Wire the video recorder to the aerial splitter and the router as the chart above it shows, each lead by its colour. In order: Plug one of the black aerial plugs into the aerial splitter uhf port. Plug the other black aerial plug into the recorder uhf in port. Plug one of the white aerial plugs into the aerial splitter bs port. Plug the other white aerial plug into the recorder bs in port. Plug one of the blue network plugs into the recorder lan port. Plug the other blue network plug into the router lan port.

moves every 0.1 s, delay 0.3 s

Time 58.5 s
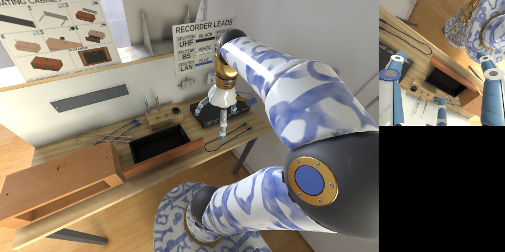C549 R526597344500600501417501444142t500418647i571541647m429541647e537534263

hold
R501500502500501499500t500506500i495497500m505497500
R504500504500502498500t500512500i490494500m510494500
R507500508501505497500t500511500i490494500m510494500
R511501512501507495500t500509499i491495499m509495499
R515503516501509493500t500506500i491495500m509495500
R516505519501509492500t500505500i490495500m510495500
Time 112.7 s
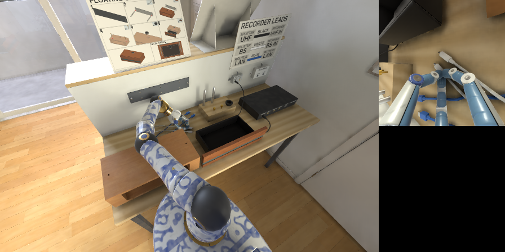C549 R495681409570571489430571511000t500494646i508504646m492503646e456625335

Rt500509495i487494493m513494493
Rt500509495i486493492m513493492
Rt500510495i485493491m514493491
Rt500511494i484492490m516492490
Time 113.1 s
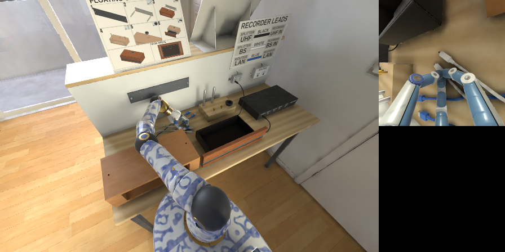C549 R495681409570571489430571511000t500495645i508504646m493503646e456625335

Ri483491489m517492489
R500498500t500512492i482491488m518491488
R500496500t500513492m519491487
R500493500
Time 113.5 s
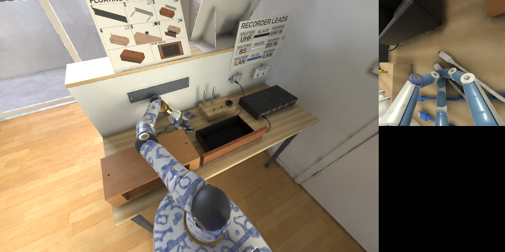C549 R495681409570571489430571511000t500495646i508503646m493503646e456626335

R500489500
R500483500
R501478500
R501481500
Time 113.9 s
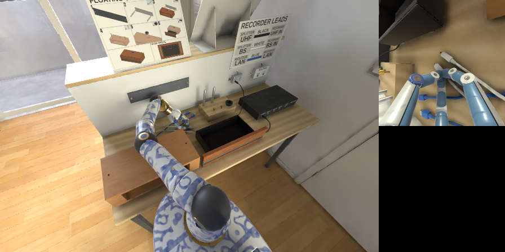C549 R495679409570571489430571511000t500495645i508504646m492503646e456625335

R500487500
R500493500
hold
hold
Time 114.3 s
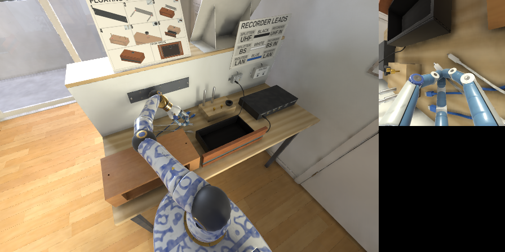C549 R495670409570571489430570512000t500495645i508504646m493503646e455620335

hold
R500496499498498500500t500520487i473485478m527486478
R501490499496495501500t500522485i471484475m529484475
R502480499494492501500t500522484i470484474m530484474
R503470498491489502500t500522484m531484473
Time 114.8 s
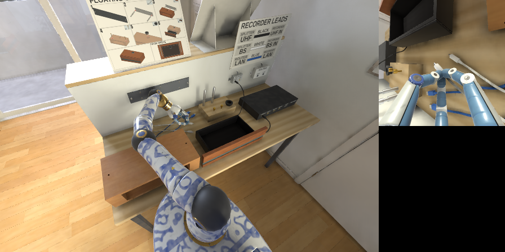C549 R495670409570571489430571512000t500495645i508504646m493503646e455620335

R504460497491487502500t500523483i469483472m532483471
R505453497492485503500i468483471
R504449497494485503500t500524482i468482470m533483469
R505447497496486502500i467482469m534482468
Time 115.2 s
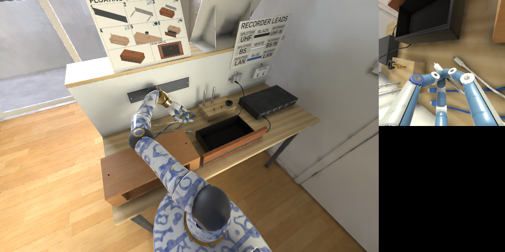C549 R496662408569571490428569497000t500496645i508503646m492503646e454615333

R504447496498487501500t500525481i466482468m534482467
R504447497500487501500t500526480i466481467m535482466
R504446497501488501500
R504446497502488501500
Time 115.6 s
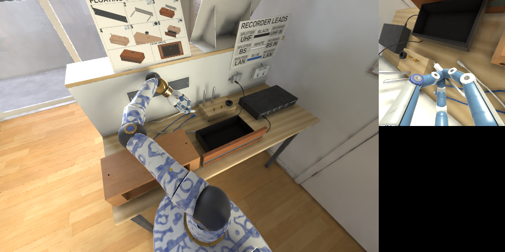C549 R498640408567574499428565474000t500496645i508503646m492503646e450601328

R504446497503488500500
R504447497504489499500e501477484
R504446497505489499500e500482485
R503447497506489499500
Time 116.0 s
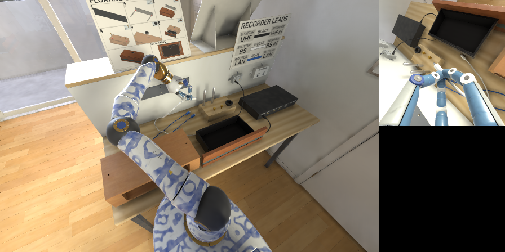C549 R500617407564575512433564462000t500496644i508503646m492503646e449586320

R504447497507489499500
R504447497507489498500
R504446497508488497500e505481485
R504447497508488497500e504486487
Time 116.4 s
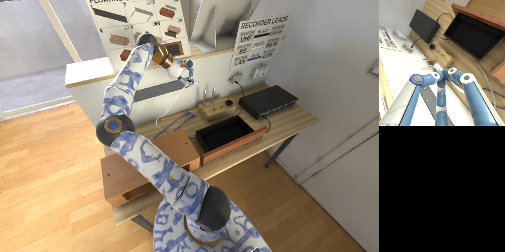C549 R501594406561574529440567456000t500496644i508503646m492503646e450576313

R503447498509488497500
R503448498509489497500
R503447498510489497500
R503447498511488497500
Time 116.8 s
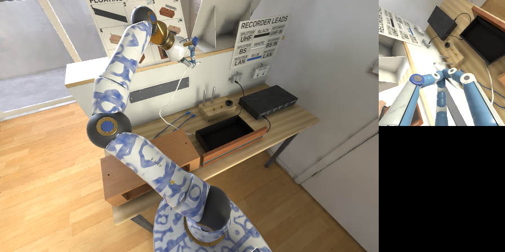C549 R502570405557568547450574454000t500496644i508503646m492503646e453567306

R503449498511488497500
R503452497510489496500
R503458498509490496500
R502464499508491497500
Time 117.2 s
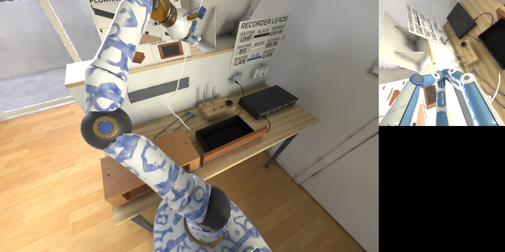C549 R503547405549558565461582457000t500497644i508503646m492503646e457558300

R502469499507492498500
R502472499507493498500
R502473499507494497500
R501471500507493497500
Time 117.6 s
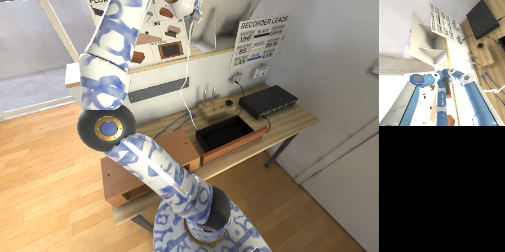C549 R504528404541546579471588463000t500497644i508503646m492503646e463551295

R502466499508491497500
R503460499509490497500e521484490
R502454499510488496500e526483490
R502450499512487495500e529483492
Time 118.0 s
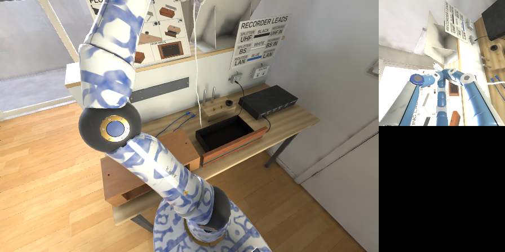C549 R505514404533535588479593470000t500497644i508503646m492503646e469546291

R502450499512487495500e531485495
R502451500512486495500
R503453501512486495500
R502456500511487495500
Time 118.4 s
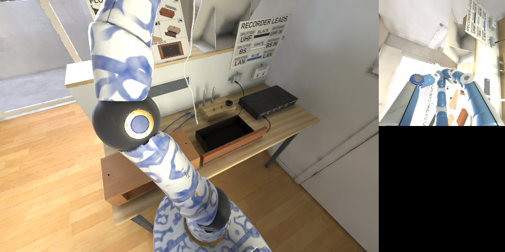C549 R505496404520522596488597480000t500497644i508503646m492503646e478540289

R501466500508491496500
R501477500506494498500
R500489500
R500496500502498500500
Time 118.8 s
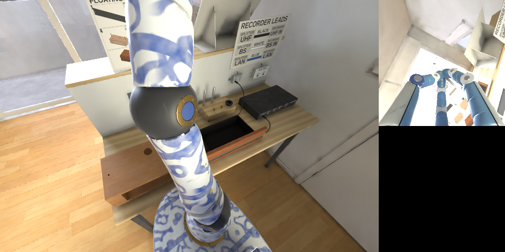C549 R505474404501504600499600496000t500497644i508503646m492503646e495535292

hold
hold
hold
hold
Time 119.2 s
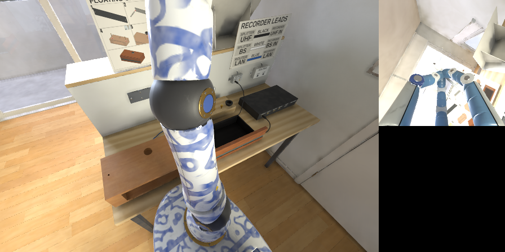C549 R506469403497500600500600500000t500497644i508503646m492503646e498534293

hold
hold
B500498500
B499494500
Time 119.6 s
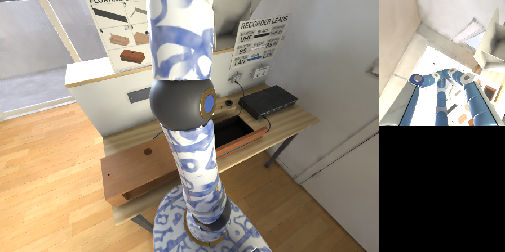C549 R505469404496500600500600500000t500497644i508503646m492503646e498534293

B499489500
B498483500
B497478500
B497474500
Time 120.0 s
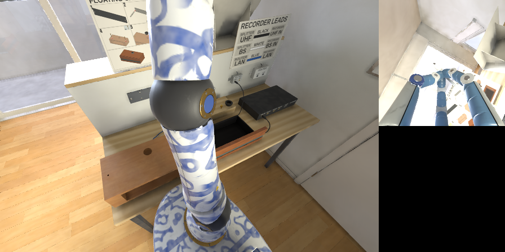C549 R505469404496500600500600500000t500497644i508503646m492503646e498534293

B496469500
B496465500
B495460500
B495458500
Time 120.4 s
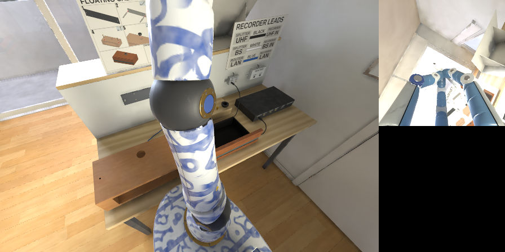C549 R505469404496500600500600500000t500497644i508503646m492503646e498534293

B494454500
B494451500
B494449500
B494446500
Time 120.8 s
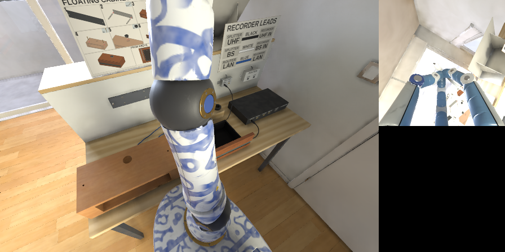C549 R505469404496500600500600500000t500497644i508503646m492503646e500534294

B493446500
B493444500
B493444500
B493443500
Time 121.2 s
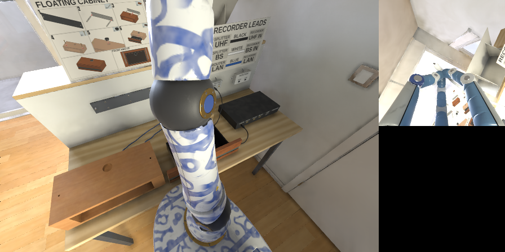C549 R506469404496500600500600500000t500497644i508503646m492503646e498534293

B494445500
B494446500
B494448500
B493448500
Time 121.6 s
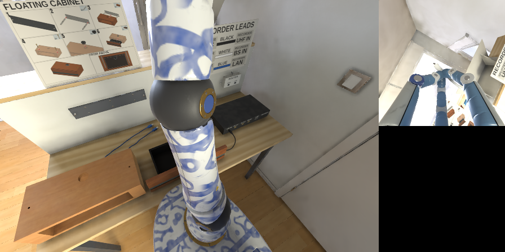C549 R505470404496500600500600500000t500497644i508503646m492503646e498534292

B494451500
B495455500
B495459500
B495461500
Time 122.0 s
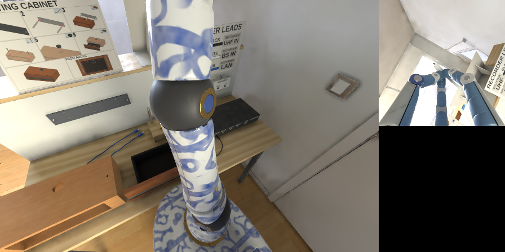C549 R505469404496500600500600500000t500497644i508503646m492503646e498534293

B496466500
B497470500
B497476500
B497480500
